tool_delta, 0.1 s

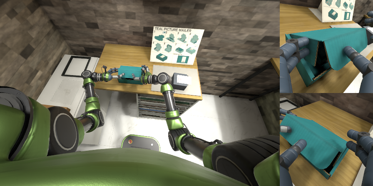R -10 643 514, -45 38 81, 81 -20 55, 75, tips 0 -47 145, 12 46 147, -12 45 146. L -160 687 540, 76 29 58, 65 -28 -70, 65, tips 0 42 146, 12 -40 147, -12 -40 147. Base. Camera 815, 0 89 46, 100 0 0

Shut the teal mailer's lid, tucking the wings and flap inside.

R504476524500499495501t500500500i500500500m500500500 L500500500500500500496t500499500i500501500m500502500 B500500500
